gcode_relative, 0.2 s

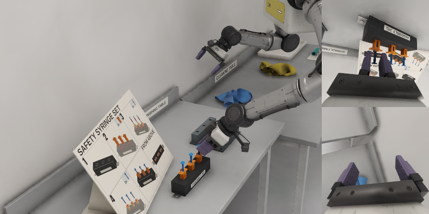R 314 -238 151, 67 0 -74, 58 -62 52, 94. L 455 416 100, 64 -22 -74, 34 94 2, 22. Base. Camera 682 1614 837, -7 -90 -43, -99 10 -5

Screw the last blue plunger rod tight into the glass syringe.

T2 G91 G1 X3.5 Y-1.6 Z2.6 A1.7 B5.5 C4.1 S22.2
